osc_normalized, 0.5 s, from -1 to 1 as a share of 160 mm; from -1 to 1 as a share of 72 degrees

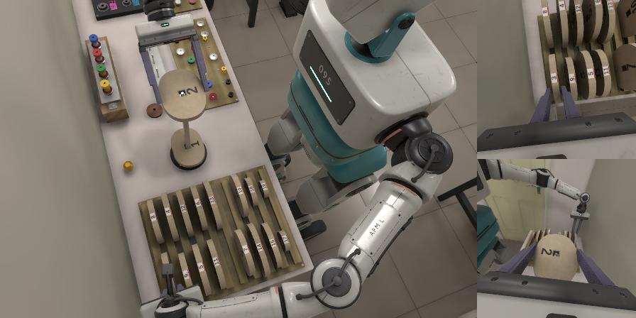R 431 -130 334, 5 85 -53, 100 -6 0, 102. L 610 262 82, -1 -27 -96, -100 6 -1, 25. Base. Camera 553 338 1057, -23 -33 -92, -92 39 8

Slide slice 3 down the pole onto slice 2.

[-0.001, 0.000, -0.436, 0.000, 0.000, 0.000, -0.52, 0.002, -0.036, -0.130, 0.000, 0.000, 0.000, 0.77, 0.000, 0.000, 0.000]
